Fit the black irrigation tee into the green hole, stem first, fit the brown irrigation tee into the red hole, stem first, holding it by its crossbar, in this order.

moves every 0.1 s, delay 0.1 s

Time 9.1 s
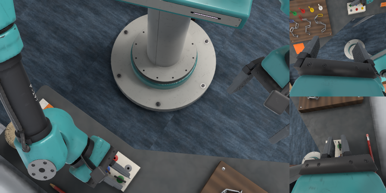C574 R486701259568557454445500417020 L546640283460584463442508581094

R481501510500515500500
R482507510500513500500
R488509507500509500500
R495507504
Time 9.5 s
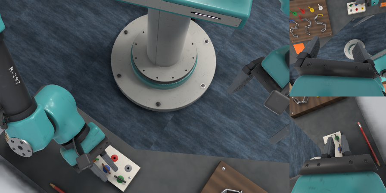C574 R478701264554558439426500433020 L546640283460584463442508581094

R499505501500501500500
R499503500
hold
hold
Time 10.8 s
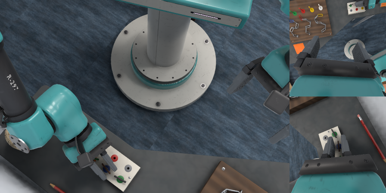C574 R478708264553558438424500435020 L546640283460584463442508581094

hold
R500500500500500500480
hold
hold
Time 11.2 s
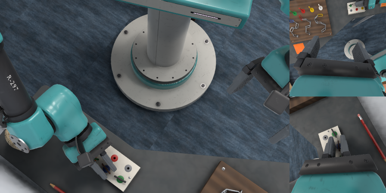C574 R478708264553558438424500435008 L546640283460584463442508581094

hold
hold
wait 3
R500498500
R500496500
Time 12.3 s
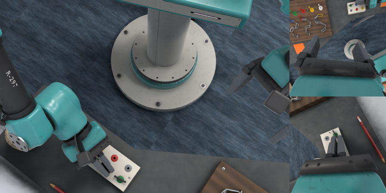C574 R479704265553558438424500435004 L546640283460584463442508581094

R509497512
R509501513
R507503509
R504505505
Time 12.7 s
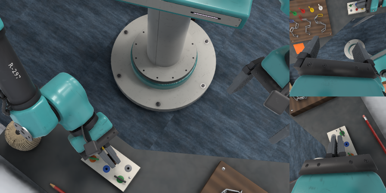C574 R482703270553558438424500435004 L546640283460584463442508581094

hold
hold
R500500500
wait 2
R500502500
R500503500
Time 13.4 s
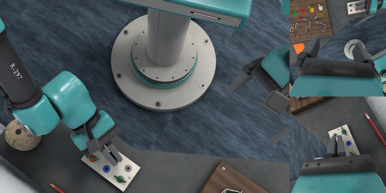C574 R483705271553558438424500435004 L546640283460584463442508581094

R500505500
R500506500
R500507500
R500506500
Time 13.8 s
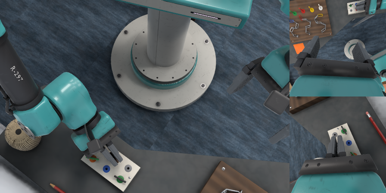C574 R483707271553558438424500435004 L546640283460584463442508581094

hold
hold
R500501500500500500516
hold
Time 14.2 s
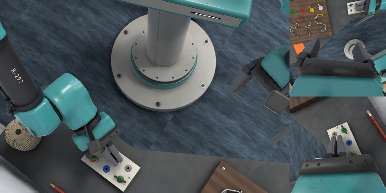C574 R483708271553557438424500435005 L546640283460584463442508581094

hold
hold
R499497500
R499491501
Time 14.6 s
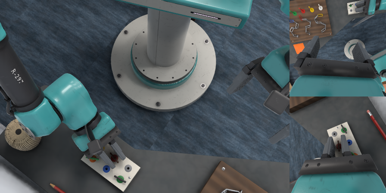C574 R483708271553557438424500435020 L546640283460584463442508581094

R499483503
R497475505
R491467510
R485462517
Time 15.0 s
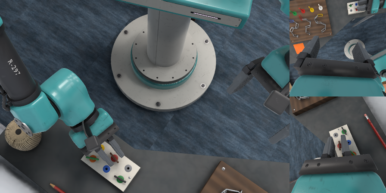C574 R482699272553557438424500435020 L546640283460584463442508581094

R480463524
R476468529
R477475527
R482483521
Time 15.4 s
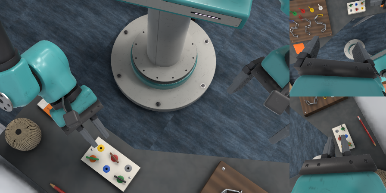C574 R472684283553557437424499435020 L546640283460584463442508581094

R489492513
R496497506
hold
hold
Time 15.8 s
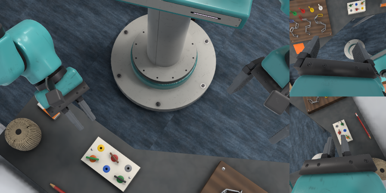C574 R468680288553557438424500435020 L546640283460584463442508581094

hold
hold
hold
hold
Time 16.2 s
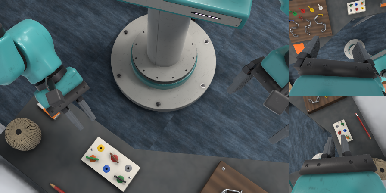C574 R469680288553557438424500435020 L546640283460584463442508581094

hold
hold
hold
hold
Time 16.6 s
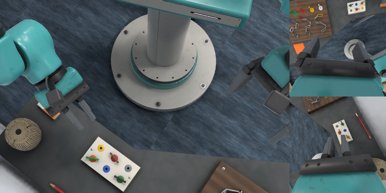C574 R469680288553557438424500435020 L546640283460584463442508581094

done
